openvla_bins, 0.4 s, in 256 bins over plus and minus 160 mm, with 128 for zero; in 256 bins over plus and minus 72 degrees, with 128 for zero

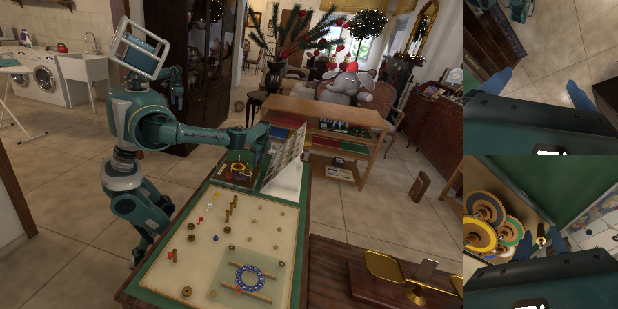R 145 42 1317, -9 87 48, 78 -24 57, 36. L -348 -312 1515, -9 88 47, -53 -44 72, 110. Base. Camera 714, 9 -88 -47

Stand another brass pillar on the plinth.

129 99 107 128 128 128 84 128 128 128 128 128 128 255 128 128 128
